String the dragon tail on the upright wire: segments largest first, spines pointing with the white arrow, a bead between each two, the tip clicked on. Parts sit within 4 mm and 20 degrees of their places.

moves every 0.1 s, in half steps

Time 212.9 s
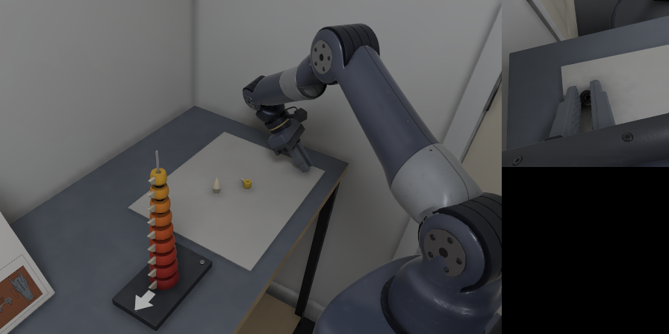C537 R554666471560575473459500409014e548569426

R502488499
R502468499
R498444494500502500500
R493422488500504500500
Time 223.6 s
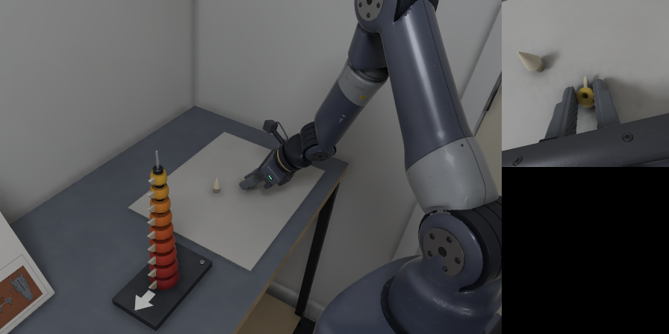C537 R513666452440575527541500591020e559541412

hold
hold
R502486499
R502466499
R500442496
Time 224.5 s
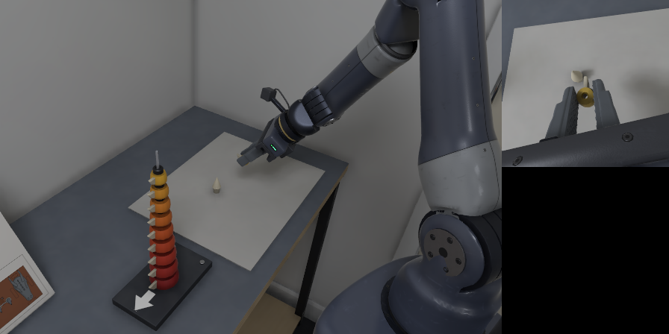C537 R509644447437575519529500596020e565527396

R465422430499442498500
R463426426500440500500
R461432423498440501500
R460434419498438501500
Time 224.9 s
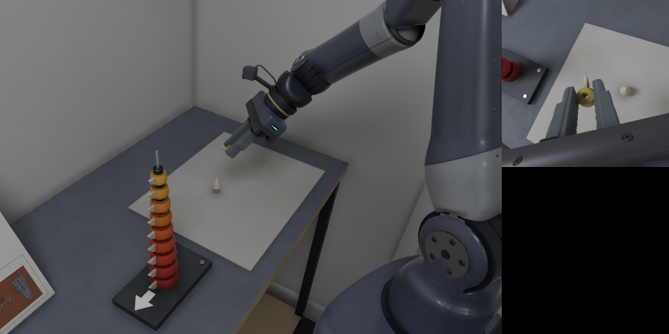C537 R499626429436576487480500598020e567521386

R459434417498438501500
R458434418498438501500
R459436420498438501500
R459434420498440501500
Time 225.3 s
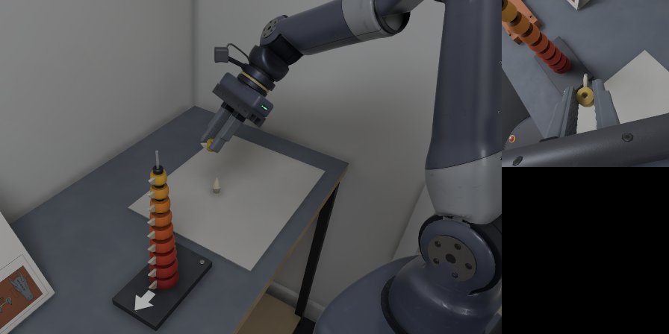C537 R491613414446576463443500582020e565519380

R459434420498440501500
R460434421498438501500
R461436423498440501500
R461436423498444501500
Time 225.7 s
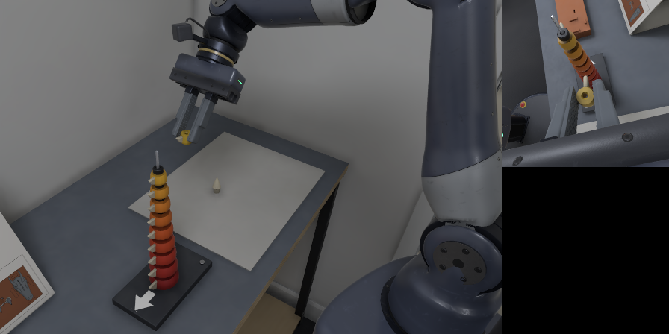C537 R480597394472576441410500544020e558520377

R463440426498454501500
R469448439498470501500
R477462456498486501500
R487476473
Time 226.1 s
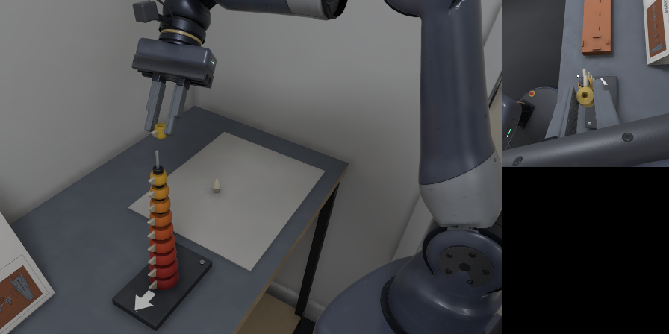C537 R474587382484576437403500525020e552522374

R497488488
R501496497
hold
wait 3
R504498502
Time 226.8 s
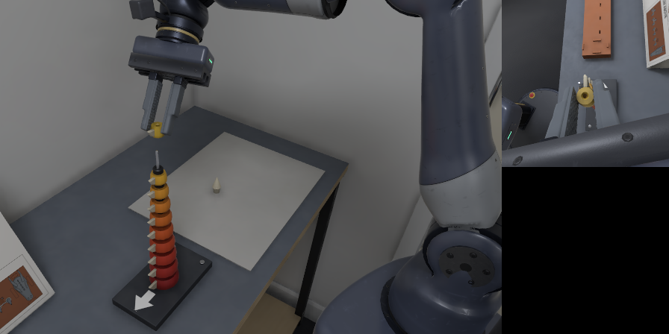C537 R473587382483575437403500525020e552522374

hold
hold
R504500500
hold
R503498498
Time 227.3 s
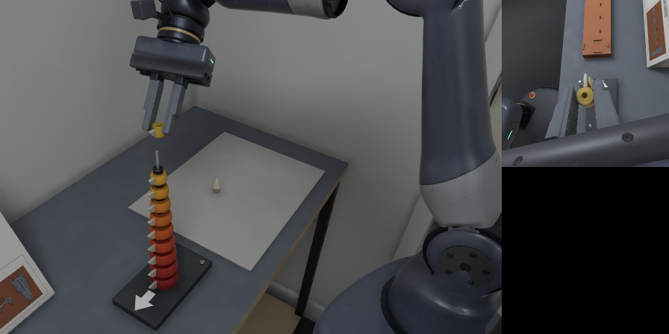C537 R474587382483575437403500526020e552522374

R501500487
R502502477
R503502472
R505504473
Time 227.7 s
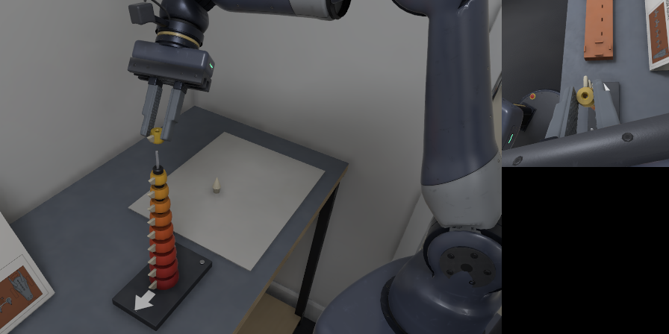C537 R474587378483575437403500526020e553521372

R504506483
R503506493
R502508499
R502512499
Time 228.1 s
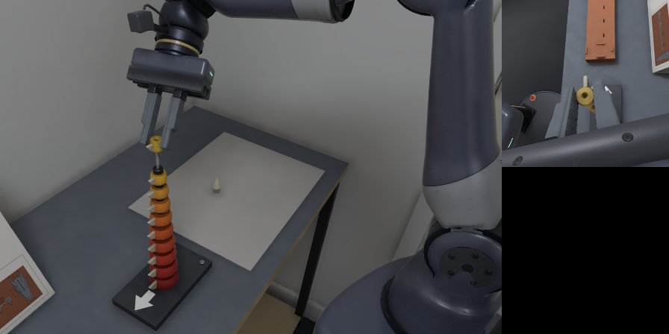C537 R474589375483575437403500525020e554520371

R503520501
R503526501
R503530501500506500500
R502528499500510500500
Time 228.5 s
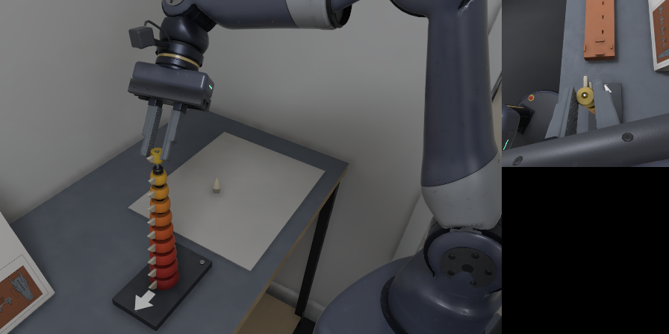C537 R474595375482575437404500527020e553521371

R503514501
hold
hold
hold
R502500499500502500517
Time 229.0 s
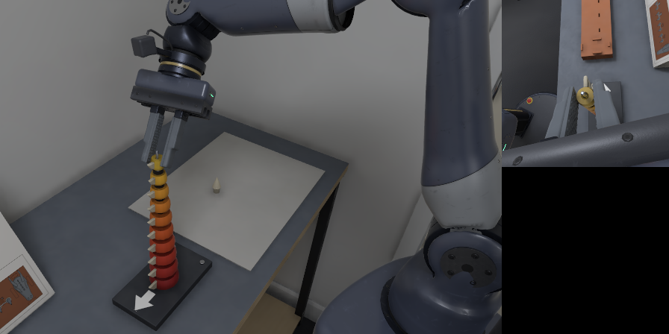C537 R474597375480575437405500530020e553521371

hold
R503498501
hold
hold
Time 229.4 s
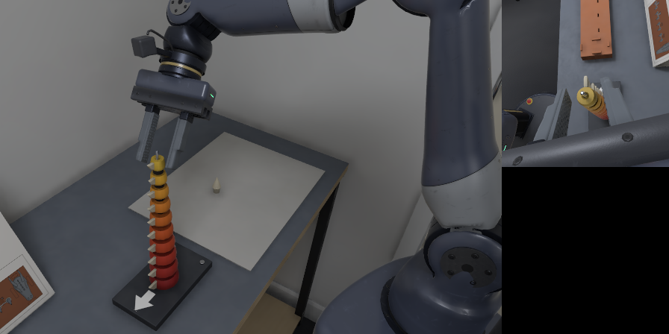C537 R474597375480575437405500531037e553521371

hold
R505496508
R509490525
R516494547
R521504567
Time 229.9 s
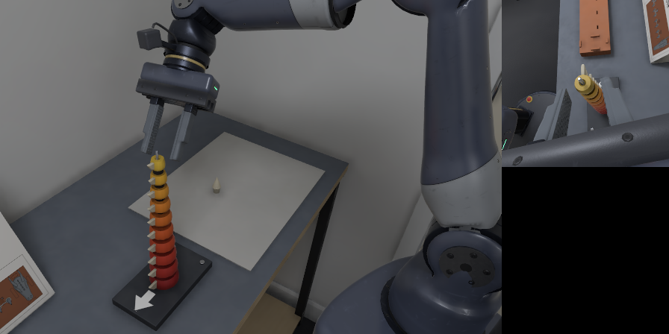C537 R475596381480575437405500531037e553521373

R525522577500498500500
R525544577
R523558573500498500500
R522566572
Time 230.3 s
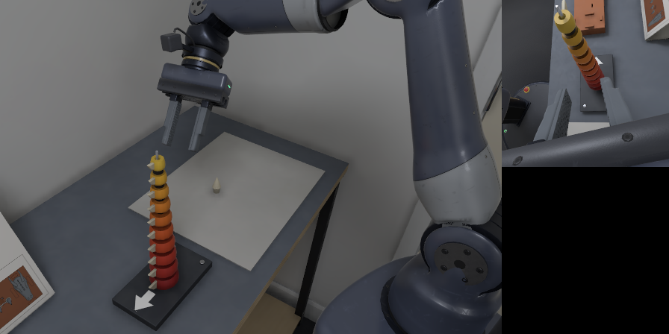C537 R480603396481575437404500530037e550526383

R521570570500498500500
R519570568500498500500
R521570567503498501500
R521570567503498501500
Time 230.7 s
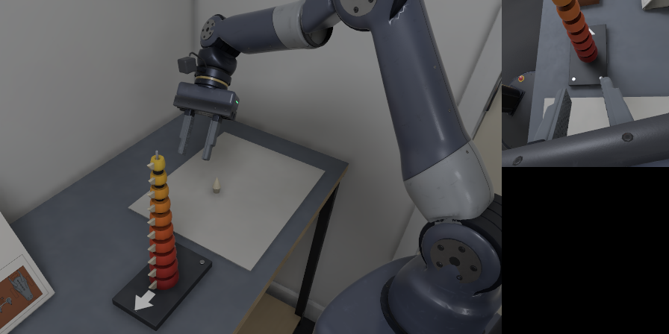C537 R485620413482575437404500528037e546535395

R519570568500498500500
R519570568500498500500
R520568565
R521568567502498499500
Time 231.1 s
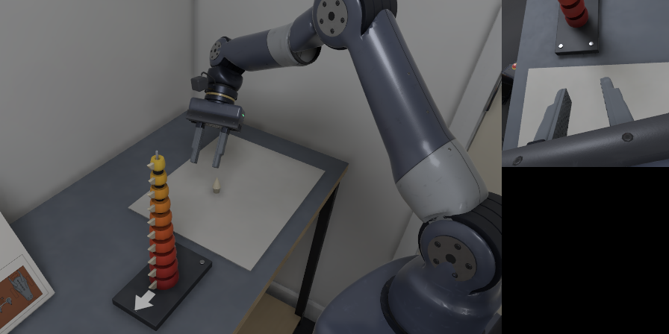C537 R489636428483575436404500526037e543547408

R522566569
R520560565501498502500
R516546556
R513532544
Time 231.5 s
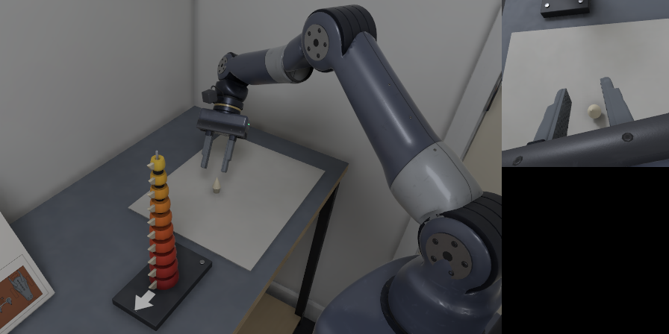C537 R493648441483575436403500525037e542561418

R508518528
R504508510
R503500501
hold
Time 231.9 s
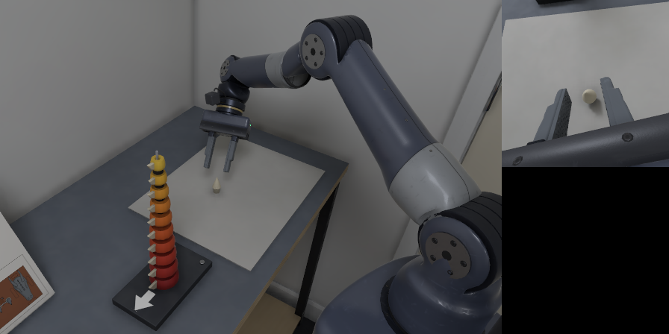C537 R494652446483575436403500525037e542564421

hold
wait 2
R499498498
hold
R501498497
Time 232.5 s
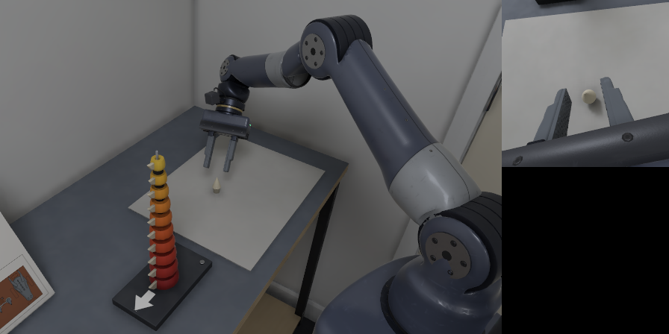C537 R494652446483575437403500525037e542564421

hold
hold
R503514493
R502532489
R502544489
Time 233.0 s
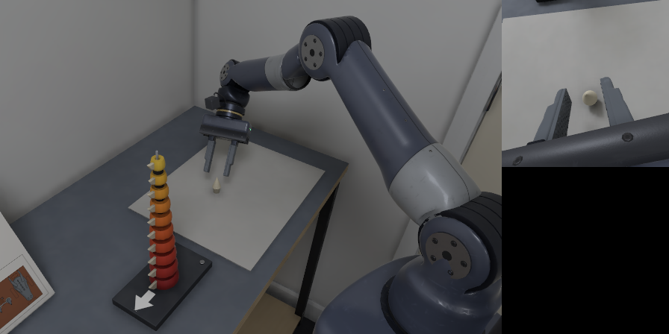C537 R494655444483575437403500525037e542565421

R502548489
R505544492
R502532496
R502518499
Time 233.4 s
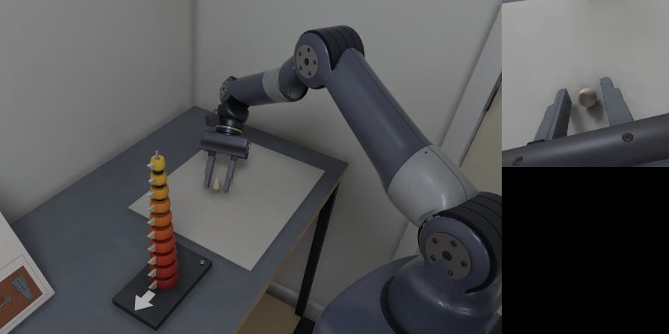C537 R495665443483575436403500525037e541570422

hold
hold
hold
R502498499500500500463
hold
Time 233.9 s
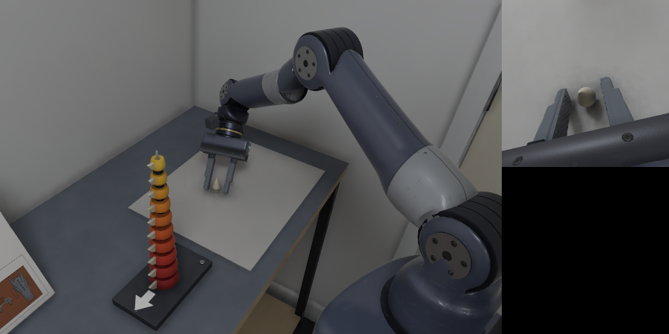C537 R495666443483575437403500525035e540570422

hold
hold
hold
hold
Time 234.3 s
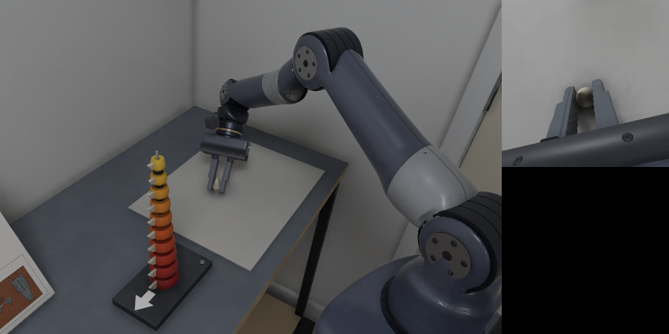C537 R495666443483575436403500525019e540570422

R500486500
R502466499
R501440494
R500418488
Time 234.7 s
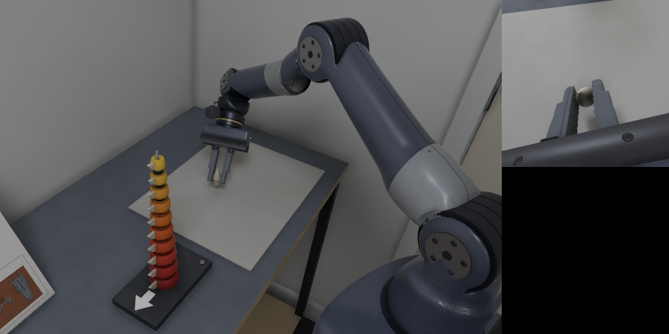C537 R494656442483576437403500525019e541565421

R493404474
R489404457500498500500
R488410444
R484412434499498498500
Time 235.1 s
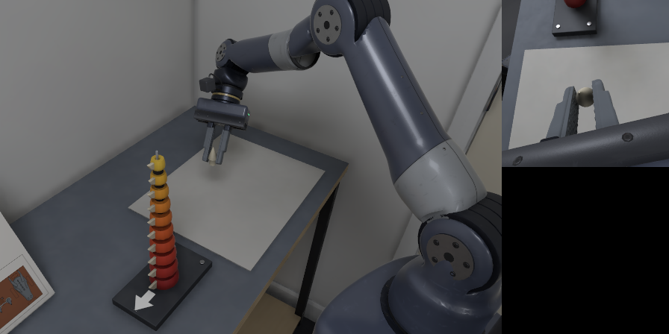C537 R491636433484576437403500524019e543550411

R481418429499498498500
R480420423498496501500
R481424422
R481426422
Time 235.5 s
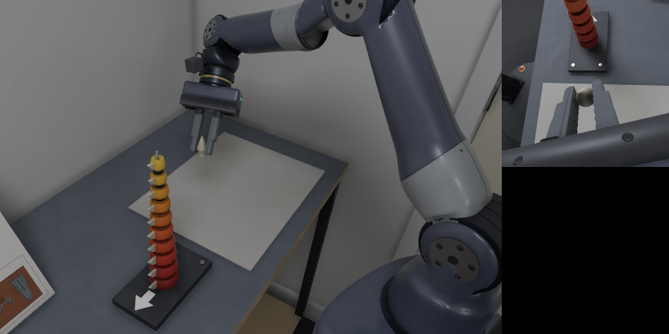C537 R486619416485576436403500523019e545537398

R480426420
R479424421
R480426423
R481426422
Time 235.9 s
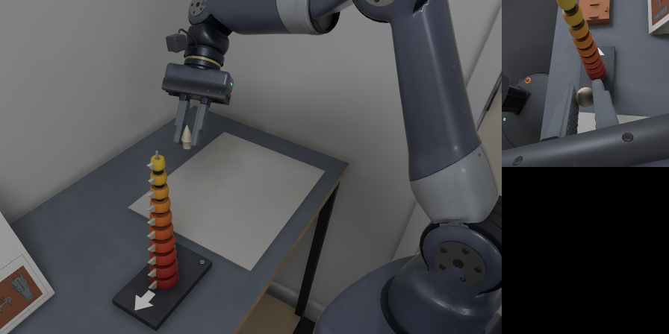C537 R482605401485576436403500523019e549528385

R481426422500498500500
R482430426
R485442439
R490454454
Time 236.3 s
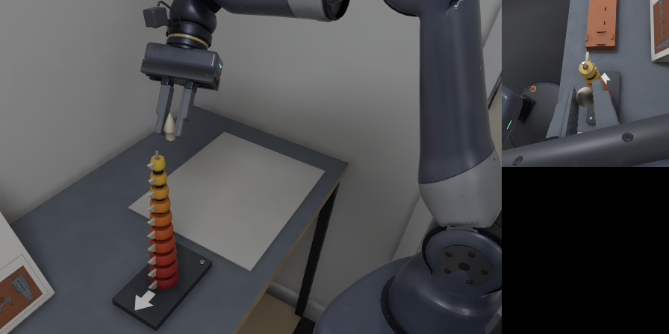C537 R477589384486576436402500522019e552522375

R493472471
R498488489
hold
hold
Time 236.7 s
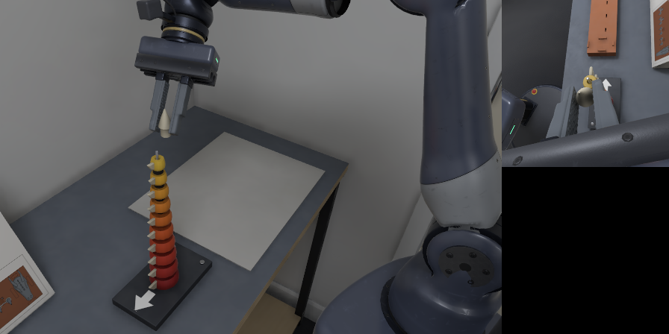C537 R476587382486575436402500522019e553521373

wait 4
R503500501
hold
hold
hold
R499500487
R495500473
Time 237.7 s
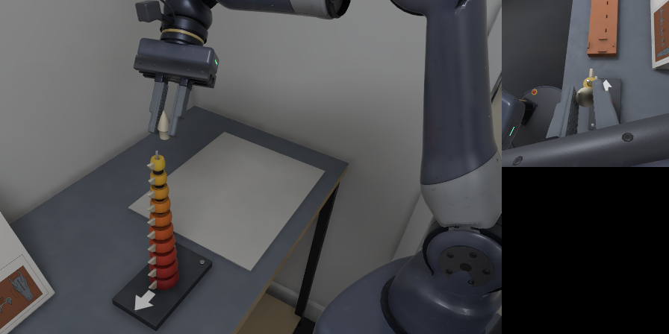C537 R475587380486575436402500522019e553521373

R492502469
R494504475
R497506483
R500506493
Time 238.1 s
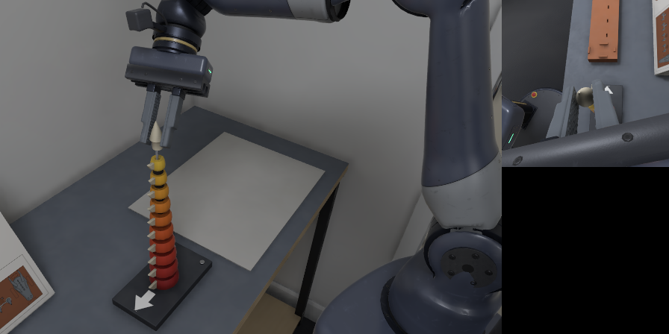C537 R474588375486575436402500522019e553521371

R501508497
R502510499
R503512501
R503510501
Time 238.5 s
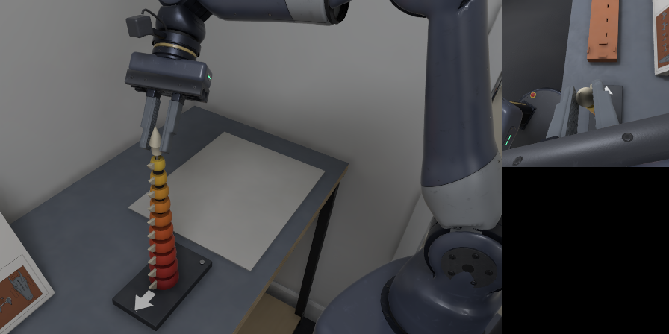C537 R474590375485575436402500522019e552521371

R503512501
R503512501
R503514501
R503516501
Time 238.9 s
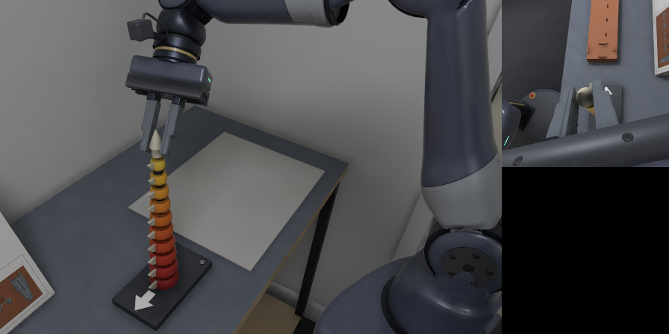C537 R474592375485575436402499522019e552521371

R503518501
R503514501
R503512501
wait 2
R503508501
R503504501
R503500501
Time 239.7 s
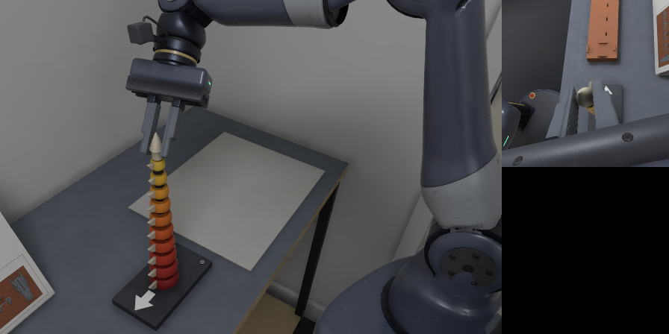C537 R474592375485575436402500522019e552521372

R503498501
R503496501
hold
hold
R503496501500500500520
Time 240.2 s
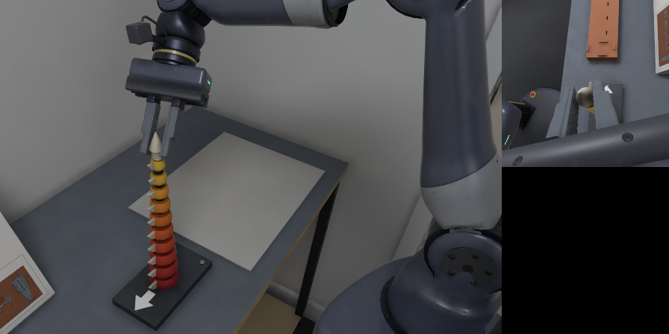C537 R474592375486576436402500522019e552521371

hold
hold
hold
hold
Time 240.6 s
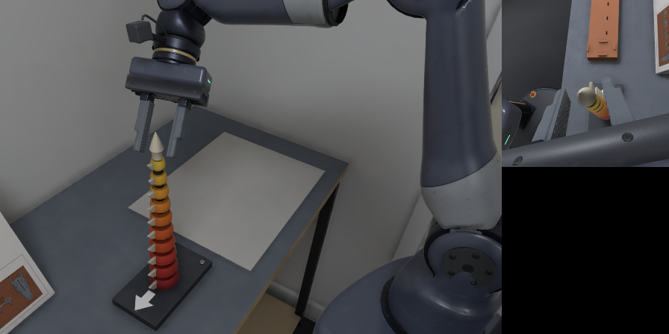C537 R474592375486576436402500522039e552521371

hold
R504498510
R508494528
R513486551
R520474573
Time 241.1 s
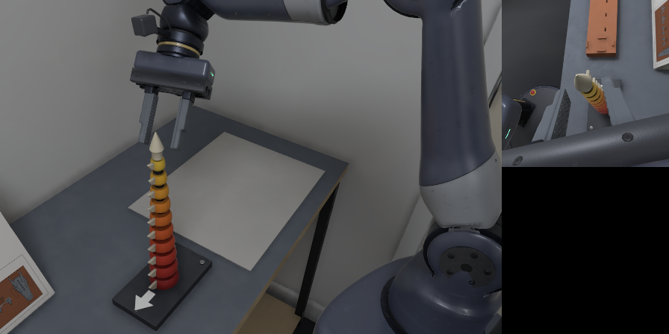C537 R475591381486576436402500522039e552522374

R520462584
R520452584
R517452572
R516460556
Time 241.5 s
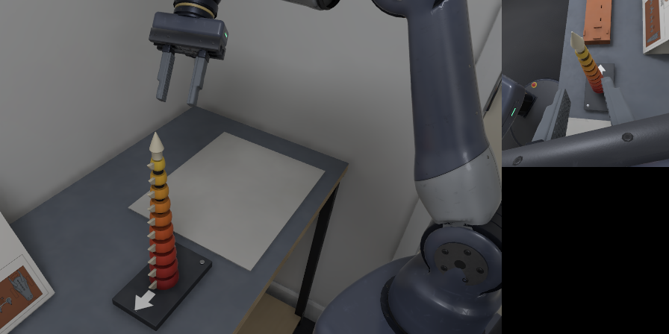C537 R479581399486576436402500522039e551524381

R510478531
R506490513
hold
R502498499
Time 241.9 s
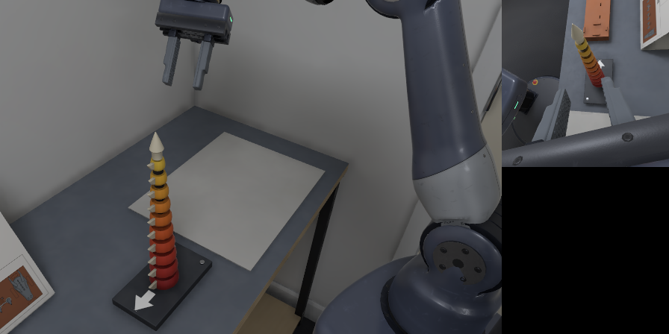C537 R480578403486576436402500522039e551526383

hold
hold
hold
hold
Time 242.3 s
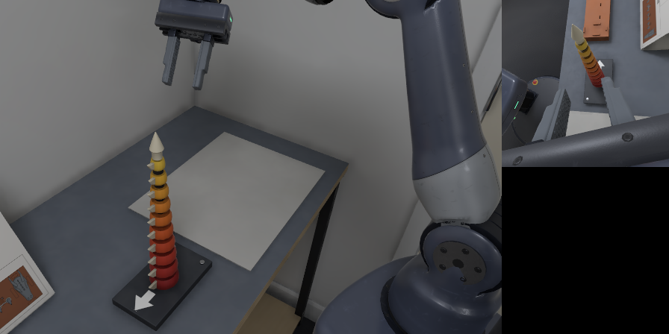C537 R480578403486576436402500522039e551526383

hold
hold
hold
hold
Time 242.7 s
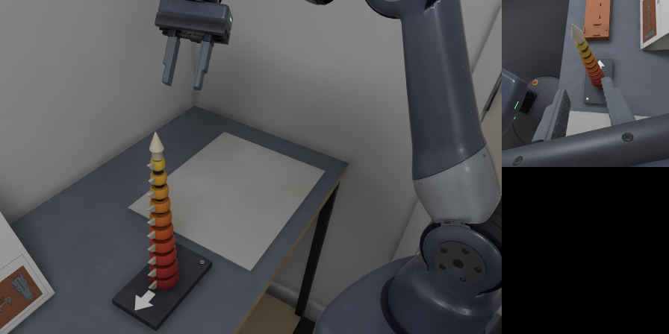C537 R480578403486576436402500522039e551526383

done
